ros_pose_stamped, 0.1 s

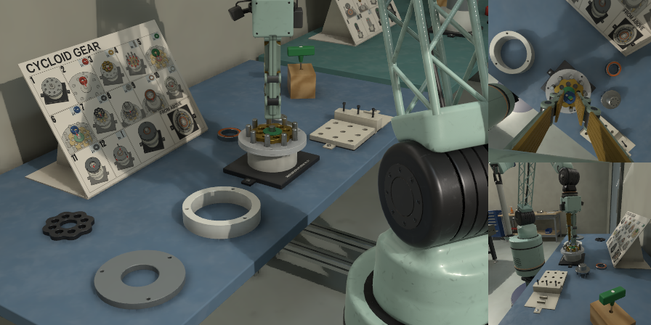R -123 -575 147, -1 -1 -100, -59 -81 1, 31. Base. Camera 691 471 653, -52 -73 -44, -81 58 -2
pose: {position: {x: -0.1234, y: -0.5748, z: 0.1468}, orientation: {x: 0.950, y: -0.312, z: -0.005, w: 0.004}}
gripper: {position: 0.0308}
base: {forward: 0.0000, left: 0.0000, turn_left: 0.000}

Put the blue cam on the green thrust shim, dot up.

pose: {position: {x: -0.1183, y: -0.5711, z: 0.1328}, orientation: {x: 0.953, y: -0.303, z: -0.001, w: 0.000}}
gripper: {position: 0.0000}
base: {forward: 0.0000, left: -0.0001, turn_left: 0.000}
